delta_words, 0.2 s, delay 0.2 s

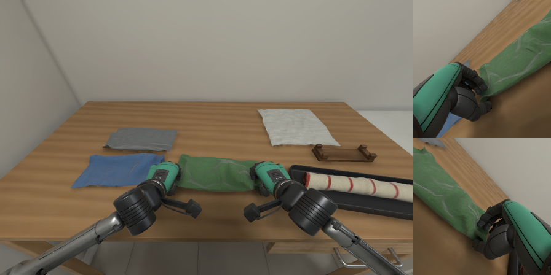R 158 447 298, 1 94 33, -18 -32 93, 26, tips 15 26 124, 21 68 125, 4 68 125, -12 65 122, -28 68 110. L -99 448 298, 1 95 31, -13 31 -94, 22, tips 15 -28 124, 21 -66 125, 4 -65 125, -12 -65 121, -28 -68 110. Base. Head 0 35. Camera 1336, 0 65 76, 100 0 0

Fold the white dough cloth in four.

R down 1 near 1 tipnear 1 open 2t500499500i500500500m500501500r499503500l501502499 L down 2 tipnear 1 open 2t500501500i500498500m500497500r500497500l500499500 B500500500 E500500
